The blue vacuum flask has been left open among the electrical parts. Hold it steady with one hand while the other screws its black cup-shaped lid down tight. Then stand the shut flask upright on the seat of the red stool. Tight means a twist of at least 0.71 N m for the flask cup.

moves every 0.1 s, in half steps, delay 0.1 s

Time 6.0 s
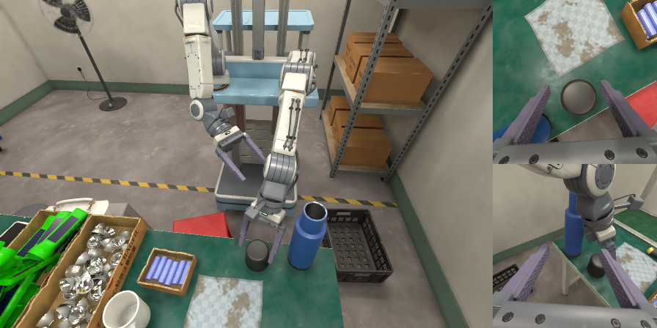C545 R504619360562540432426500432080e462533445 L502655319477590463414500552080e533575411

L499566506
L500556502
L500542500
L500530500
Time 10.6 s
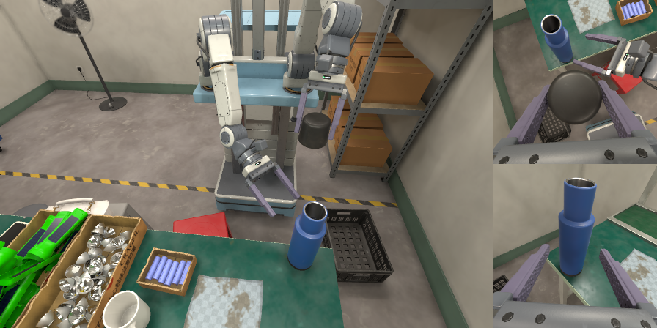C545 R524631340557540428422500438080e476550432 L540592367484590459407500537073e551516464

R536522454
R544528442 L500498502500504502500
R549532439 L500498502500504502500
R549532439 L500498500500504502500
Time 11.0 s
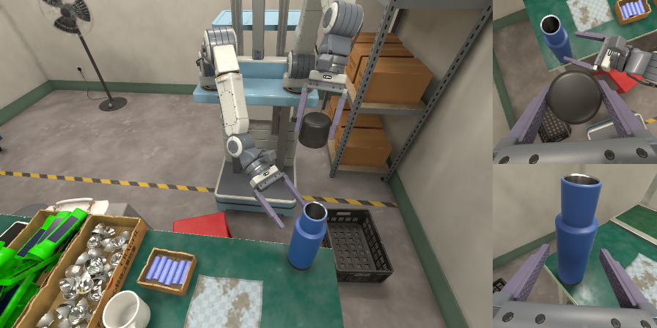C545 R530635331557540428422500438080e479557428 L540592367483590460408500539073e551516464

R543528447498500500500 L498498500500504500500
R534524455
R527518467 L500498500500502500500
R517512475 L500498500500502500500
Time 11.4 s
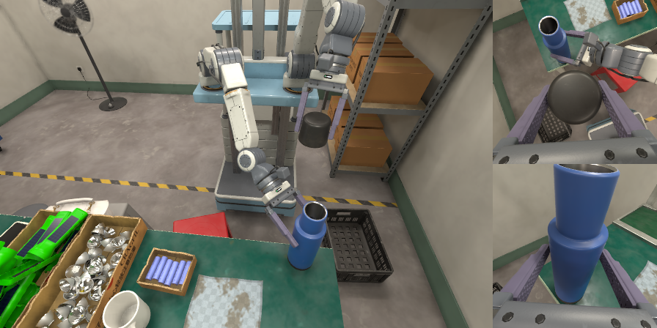C545 R537640322557540428422500438080e483569424 L539592367482590460409500540073e551516464

R509506487
hold
R502500500
R500500500500500500460
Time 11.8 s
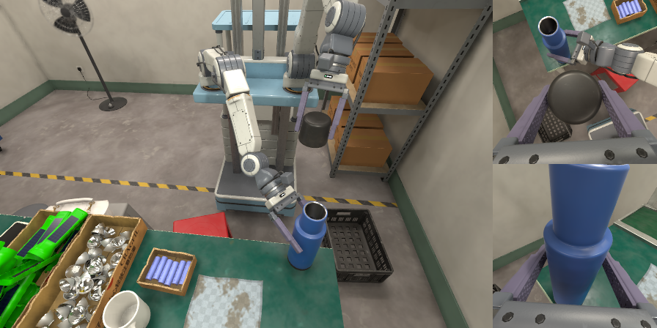C545 R539641320557540428422499438080e484574423 L540591367482590460409500541073e552516464

R500500500500500500460
R500500500500500500460
R500500500500500500490
R500498500500500500490
R499486504500500500490
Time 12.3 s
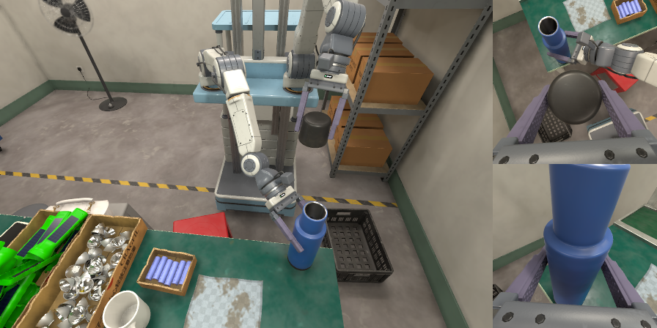C545 R539642320557540428422499438073e484574423 L540591367482590460409500541073e552516463

R499474513
R495468540500496500500
R493468565500492498500
R489482591500490500500
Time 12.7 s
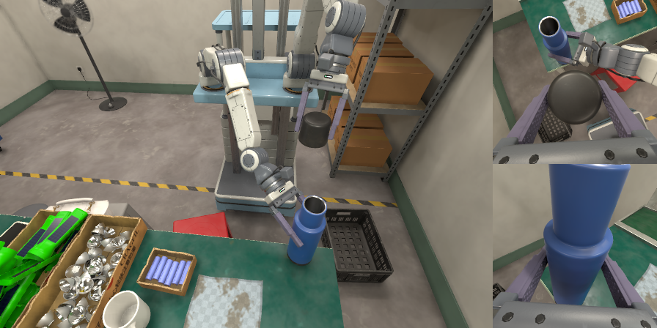C545 R539638324558540429422500437073e484570424 L540591367482590460409500541073e552516463

R487488602500488500500
R488492597498488500500
R490494585498488499500
R493496563
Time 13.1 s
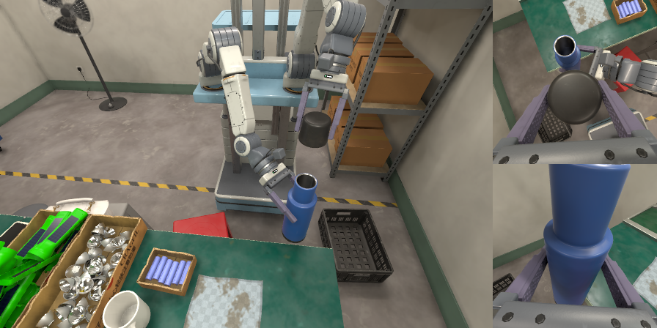C545 R537637341562540433427500432073e482557429 L540591367482590460409500541073e552516463

R494496545
R496496526500498500500
hold
hold
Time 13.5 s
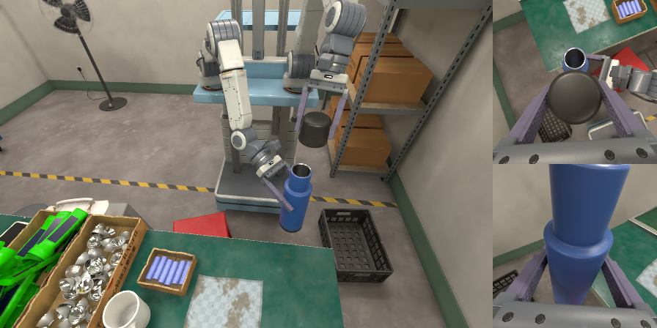C545 R536637348564540434429500430073e482553432 L540591367482590460409500541073e552516463

hold
L493504489
L486508477
L478514458
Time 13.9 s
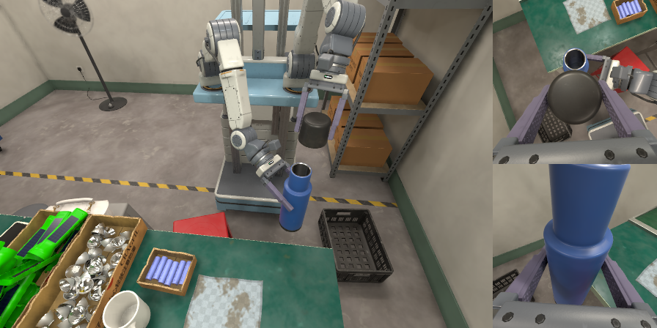C545 R536637348564540435429500430073e481552432 L539592365482590460409500541073e551517462

L473514447
L469518440
L469518440
L473522449
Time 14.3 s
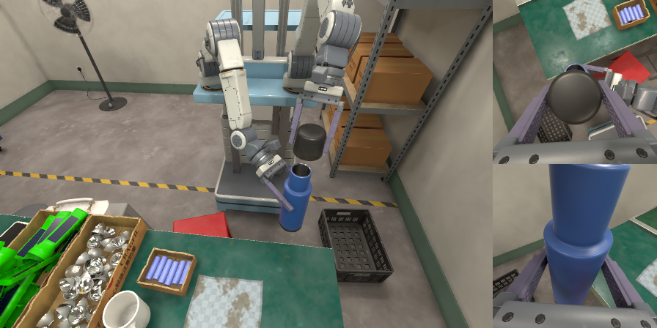C545 R536637348564540435429500430073e481552432 L534595357482590461409500541073e550520455

L480524460
L486524477
L493522489500502498500
hold
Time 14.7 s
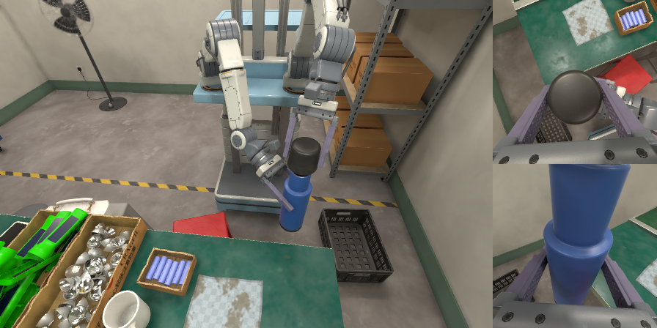C545 R536637348564540435429500430073e481552432 L531599350482590460409500541073e548524447

L500506500
L500500500500500500500
hold
hold
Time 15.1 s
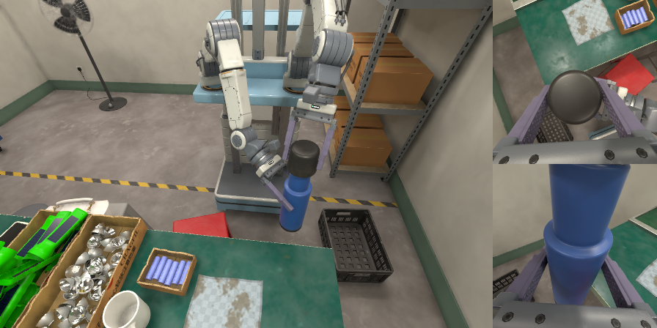C545 R536637348564540435429500430073e481552432 L531600350482590461409500542073e548524446

L500500500
L500504500
L500508500
L500510502
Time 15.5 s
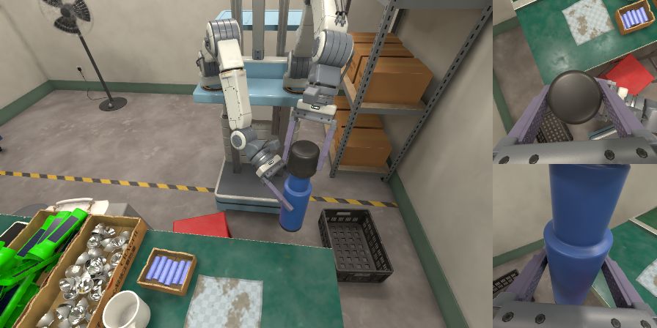C545 R536637348564540435429500430073e481552432 L531601350482590461409500542073e548525446

L500510502
L500510500
L500508500
hold
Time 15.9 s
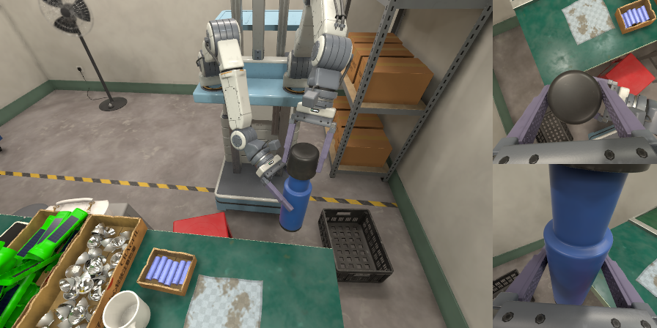C545 R536637348564540435429500430073e481552432 L531603350482590461409500542073e548525445

hold
hold
L500512502
L500526502
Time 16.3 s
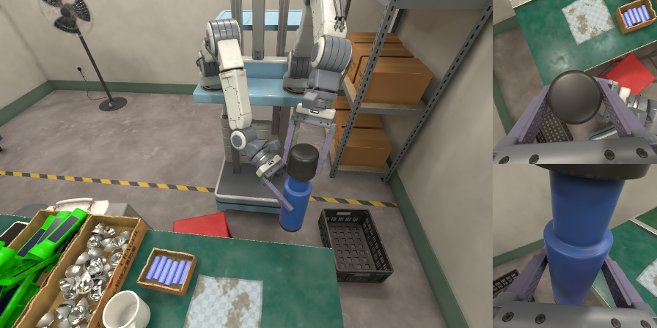C545 R536637348564540435429500430073e481552432 L531603350482590461409500542073e548525445

L500542500
L500546500
L500544500
L500536502
